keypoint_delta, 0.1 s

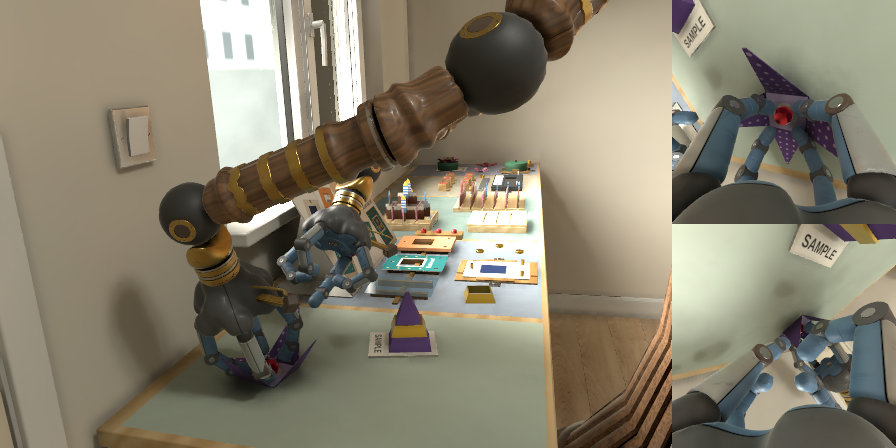R -63 371 940, -36 72 -60, -36 -70 -62, 15, tips 0 0 179, 34 0 132, 0 34 132, -34 0 132. L -142 416 808, 20 92 32, 25 27 -93, 41, tips 0 30 178, 31 0 179, 0 -31 179, -31 0 179. Base. Camera 444, -2 25 97, 100 7 0

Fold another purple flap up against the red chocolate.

R499500500503503502499497497t500500500i500500500m500501500r500500500 L501505500503501495498495509t500508503i501500500m500500500r499500501 B500500500
